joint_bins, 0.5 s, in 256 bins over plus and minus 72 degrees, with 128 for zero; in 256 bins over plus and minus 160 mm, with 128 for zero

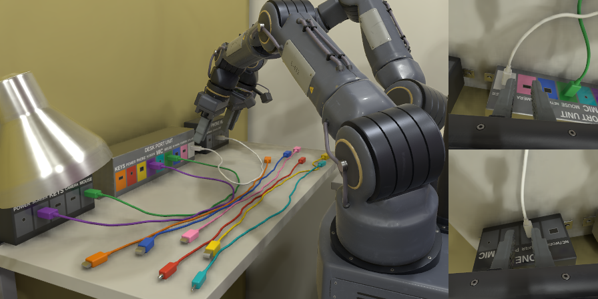R joints 29 32 20 88 -43 39 19, 581 -373 78, 40 -6 -92, 15 99 0, 21. L joints -49 75 -12 43 -23 64 61, 580 -200 81, 39 6 -92, -16 99 0, 21. Torso joints 537. Base. Camera -4 818 345, 43 -87 -25, -89 -45 0

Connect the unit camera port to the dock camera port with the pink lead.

119 119 116 138 119 130 168 69 122 104 118 173 125 120 163 68 128 128 128 128
